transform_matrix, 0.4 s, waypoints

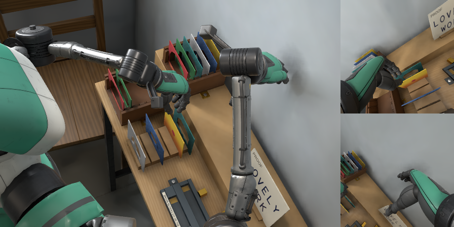R 552 -215 357, 0 0 -100, 100 0 0, 96, tips 15 -12 123, 21 106 124, 4 106 125, -13 107 122, -28 104 102. L 484 -59 134, -4 -11 -99, -95 32 0, 9, tips 15 -35 125, 21 -59 126, 4 -58 125, -12 -58 121, -28 -60 110. Camera -35 -508 1254, 38 34 -86, 74 -66 7
right matrix: 0.000 1.000 -0.001 0.552 1.000 0.000 -0.001 -0.215 -0.001 -0.001 -1.000 0.357; gripper: 0.096; thumb: 0.015 -0.012 0.123; index: 0.021 0.106 0.124; middle: 0.004 0.106 0.125; ring: -0.013 0.107 0.122; little: -0.028 0.104 0.102
left matrix: -0.319 -0.947 -0.040 0.484 -0.941 0.322 -0.106 -0.059 0.113 0.003 -0.994 0.134; gripper: 0.009; thumb: 0.015 -0.035 0.125; index: 0.021 -0.059 0.126; middle: 0.004 -0.058 0.125; ring: -0.012 -0.058 0.121; little: -0.028 -0.060 0.110

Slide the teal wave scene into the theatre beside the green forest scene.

right matrix: 0.000 1.000 -0.001 0.552 1.000 0.000 0.000 -0.215 0.000 -0.001 -1.000 0.357
left matrix: -0.313 -0.949 -0.034 0.496 -0.943 0.315 -0.111 -0.092 0.116 -0.003 -0.993 0.133; index: 0.021 -0.058 0.126; middle: 0.004 -0.058 0.126; little: -0.027 -0.060 0.110
